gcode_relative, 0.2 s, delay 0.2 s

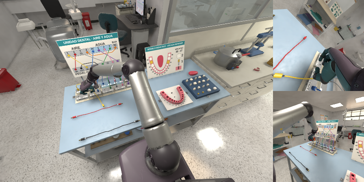R 647 303 927, 14 -1 -99, -3 100 -1, 12, tips 17 28 107, 17 66 108, 7 43 74, -10 40 66, -22 39 59. Base. Camera 15 129 1604, 60 -21 -77, -33 -94 0

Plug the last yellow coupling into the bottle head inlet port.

G91 G1 X-13.4 Y-16.9 Z-15.5 A-0.5 B9.2 C1.6 S13.0
